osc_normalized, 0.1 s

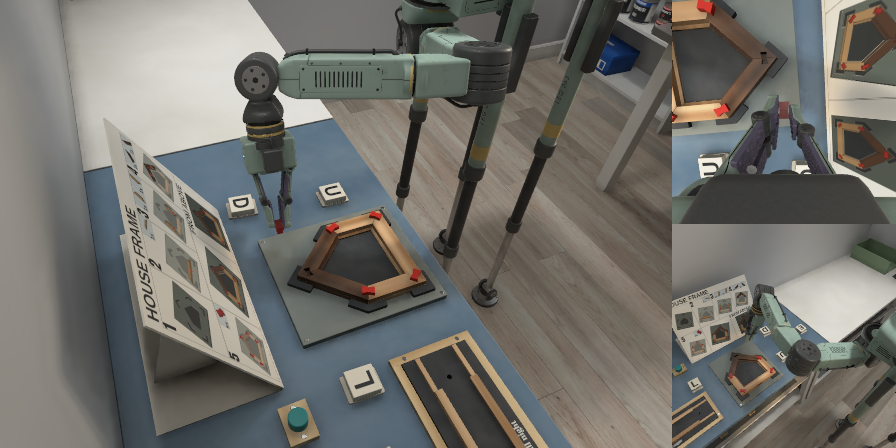R 695 291 96, 5 36 -93, 99 -12 0, 13. Base. Camera 895 918 755, -32 -62 -72, -91 42 4

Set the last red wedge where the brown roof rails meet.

[-0.034, 0.132, -0.002, -0.004, 0.000, 0.038, 1.00, 0.000, 0.000, 0.000]
